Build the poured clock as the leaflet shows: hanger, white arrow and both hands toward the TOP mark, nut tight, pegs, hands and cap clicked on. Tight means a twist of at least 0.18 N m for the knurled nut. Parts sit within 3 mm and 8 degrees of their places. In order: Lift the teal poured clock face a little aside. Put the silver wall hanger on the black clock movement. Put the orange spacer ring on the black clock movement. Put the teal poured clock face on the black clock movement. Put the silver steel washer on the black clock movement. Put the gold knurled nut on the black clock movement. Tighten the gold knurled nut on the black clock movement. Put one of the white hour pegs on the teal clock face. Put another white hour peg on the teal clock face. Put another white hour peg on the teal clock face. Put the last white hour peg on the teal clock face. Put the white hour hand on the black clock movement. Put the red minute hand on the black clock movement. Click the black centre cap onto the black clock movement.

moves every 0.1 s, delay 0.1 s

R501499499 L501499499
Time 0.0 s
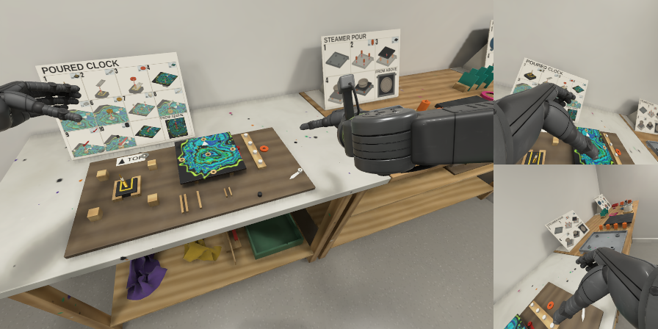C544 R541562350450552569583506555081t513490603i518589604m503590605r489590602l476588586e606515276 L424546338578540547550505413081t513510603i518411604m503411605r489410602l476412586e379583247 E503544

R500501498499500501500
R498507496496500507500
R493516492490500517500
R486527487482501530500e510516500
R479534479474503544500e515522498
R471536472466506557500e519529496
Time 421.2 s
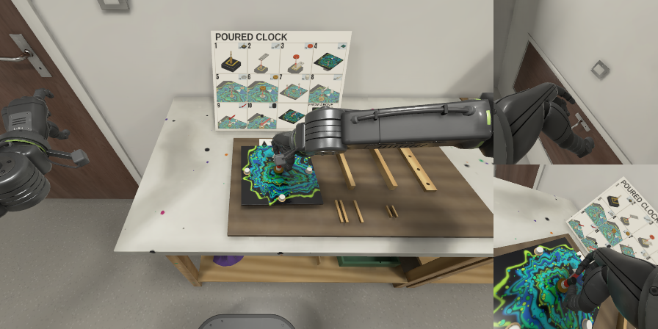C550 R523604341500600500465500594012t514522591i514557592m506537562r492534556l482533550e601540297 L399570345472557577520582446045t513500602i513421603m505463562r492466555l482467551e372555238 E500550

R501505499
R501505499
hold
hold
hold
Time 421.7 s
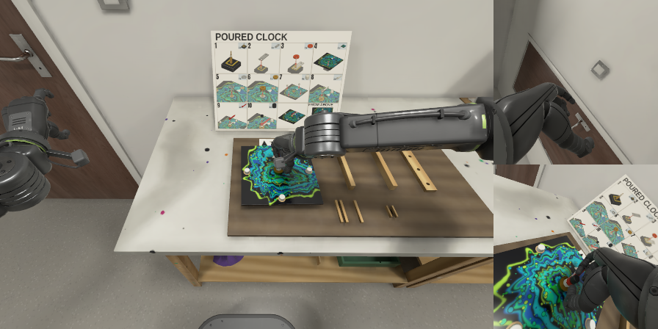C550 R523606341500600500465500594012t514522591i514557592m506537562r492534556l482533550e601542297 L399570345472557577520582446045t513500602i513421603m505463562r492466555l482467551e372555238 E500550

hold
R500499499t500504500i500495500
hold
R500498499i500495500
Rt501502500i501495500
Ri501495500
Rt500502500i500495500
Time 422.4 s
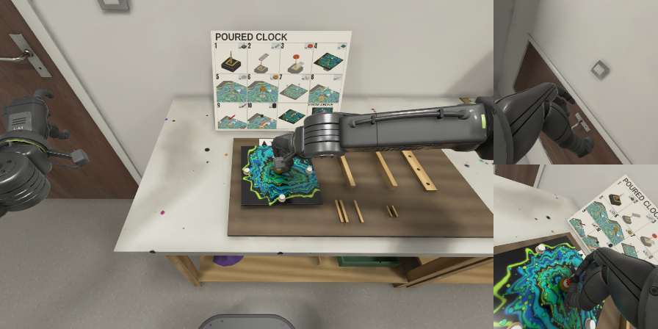C550 R523606341500600500465500594005t514526591i515551592m506537562r492534556l482533550e601542297 L399570345472557577520582446045t513500602i513421603m505463562r492466555l482467551e372555238 E500550

Rt500503500i500500499
R501500498t500499499i500498499
Rt500502498i501496497m500500499r500500498l500500499
Rt500501498i501495498m500500497l500500498
Rt500502499r500500497
Rm500500497l501500498
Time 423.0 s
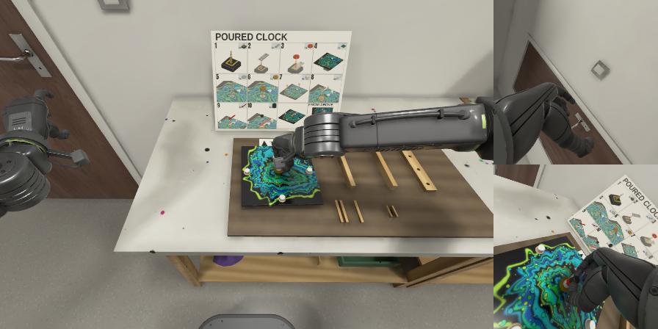C550 R523606341500600500465500594003t515527590i515549591m506537560r492534554l482533548e601542297 L399570345472557577520582446045t513500602i513421603m505463562r492466555l482467551e372555238 E500550

Rm500500497r500500498l501500498
Rr500500498
Rm500500498l500501499
Rr500501498l500501499
Rm500500499
hold
Rr500501499
R500498499
hold
R501497499
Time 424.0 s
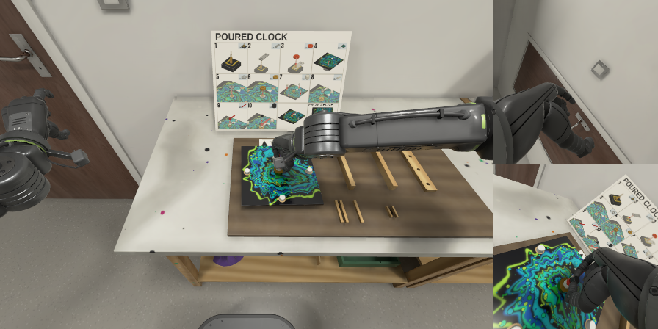C550 R523606341500600500465501594003t515527590i515549592m506537556r492535550l482534545e601542297 L399570345472557577520582446045t513500602i513421603m505463562r492466555l482467551e372555237 E500550

hold
Ri500497499
Rm500500501r500500501
hold
Rl500500501
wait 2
Rt501503499i501495498
Rm500500499r500500499l500500499
hold
Rt500502500i500498499
Rt499500500i500501500m500500501r500500501l500500501
Rt500499500m500500501r500500501l500500501
Rt500498500i500502500
Rt500497499i500502499
Rt500497499i500503499
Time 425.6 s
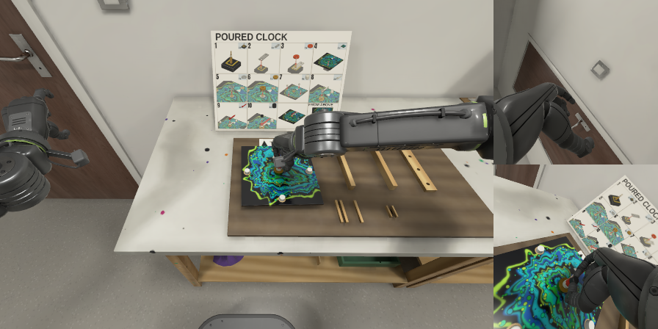C550 R523606341500600500465500594005t515526591i515550593m506537557r492535551l482534546e601541297 L399570345472557577520582446045t513500602i513421603m505463562r492466555l482467551e372555238 E500550

Rt499496500i499506499m500500502r500500502l500500501
R500499499t499498501m500500504
Rl500500501
Rm500500503r500500502l500500501
Rr500499503l501499503
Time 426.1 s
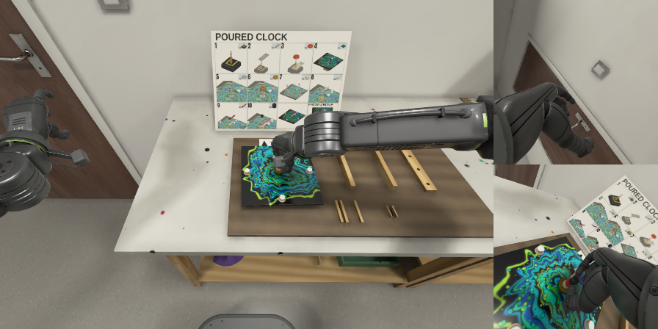C550 R523605341500600500465500594012t514522591i514557592m506537560r492535553l482534547e601541297 L399570345472557577520582446045t513500602i513421603m505463562r492466555l482467551e372555238 E500550

hold
R502493499501501500500m500500501
R503480500
R515471502503506501500
R533468506505513502500e520487479
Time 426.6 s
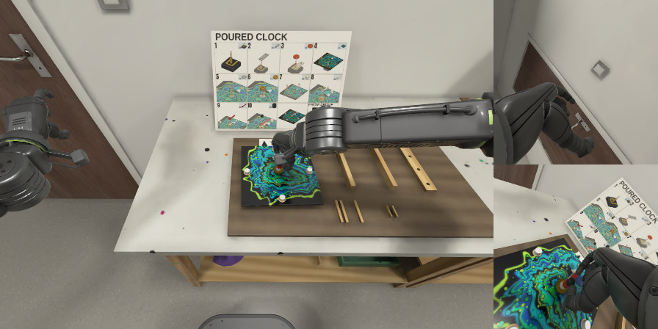C550 R524602341500600500466500594012t514522591i514557592m506537562r492534556l482533550e602540297 L399570345472557577520582446045t513500602i513421603m505463562r492466555l482467551e372555238 E500550

R551470510508520502500
R563473513510525502500
R567474514512527501500
R569475515513528501500
R569476512515526499500e525505466
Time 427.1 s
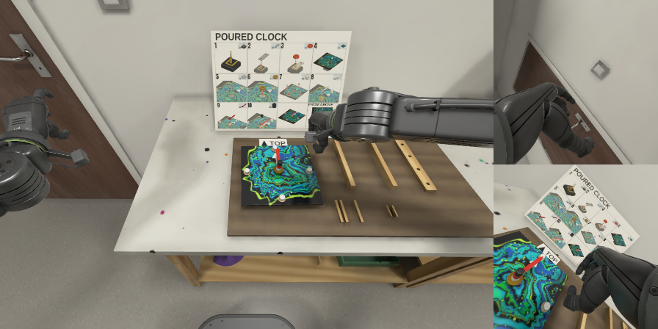C550 R545590347499599513496487599012t514522591i514557592m506537562r492534556l482533550e613538286 L399570345472557577520582446045t513500602i513421603m505463562r492466555l482467551e372555238 E500550

R569476508518524498500e525507463
R570476502523519496500e526512456
R570477495528514494500
R570478490532511492500
R569478487534509490500
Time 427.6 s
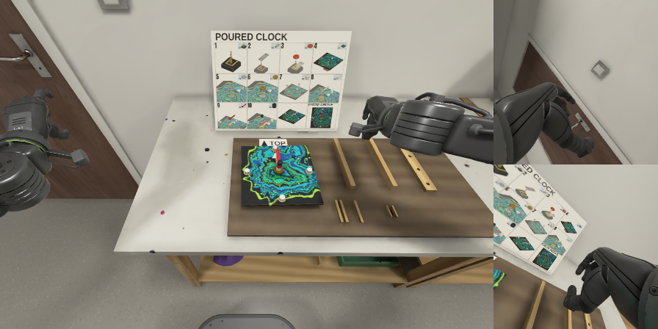C550 R573580350509591541522458588012t514522591i514557592m506537562r492534556l482533550e624542268 L399570345472557577520582446045t513500602i513421603m505463562r492466555l482467551e372555238 E500550

R569478486535508489500
R569479486535507488500
R557483487529506490500
R536490491519504493500
hold
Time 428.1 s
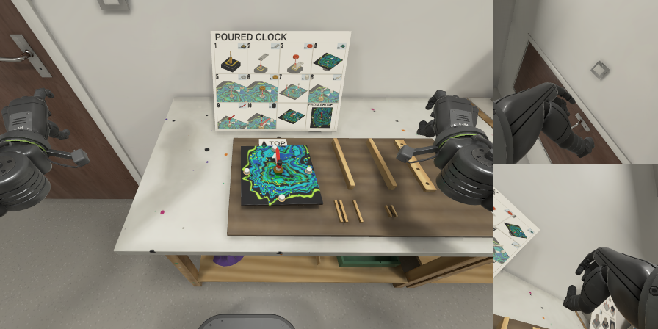C550 R600571347526562574521421558012t514522591i514557592m506537562r492534556l482533550e631553243 L399570346472557577520582446045t513500602i513421603m505463562r492466555l482467551e372555238 E500550

hold
R501499499501500499500
hold
hold
hold
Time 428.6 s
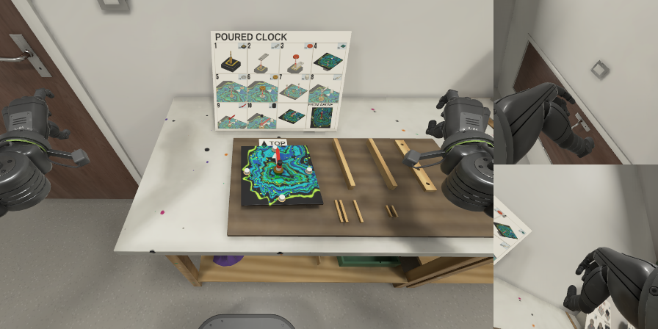C550 R603570346528557577520418554012t514522591i514557592m506537562r492534556l482533550e631554240 L399570346472557577520582446045t513500602i513421603m505463562r492466555l482467551e372555238 E500550

hold
hold
hold
hold
hold
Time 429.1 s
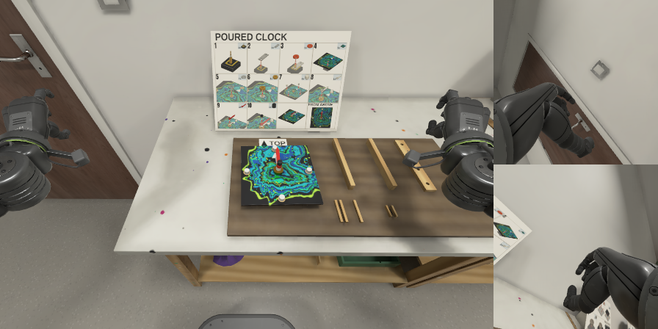C550 R603570346528557577520418554012t514522591i514557592m506537562r492534556l482533550e631554240 L399570346472557577520582446045t513500602i513421603m505463562r492466555l482467551e372555238 E500550

hold
hold
hold
hold
hold
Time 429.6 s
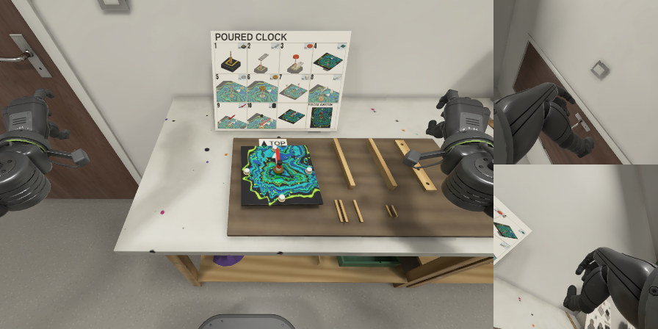C550 R603570346528557577520418554012t514522591i514557592m506537562r492534556l482533550e631554240 L399570346472557577520582446045t513500602i513421603m505463562r492466555l482467551e372555238 E500550

done
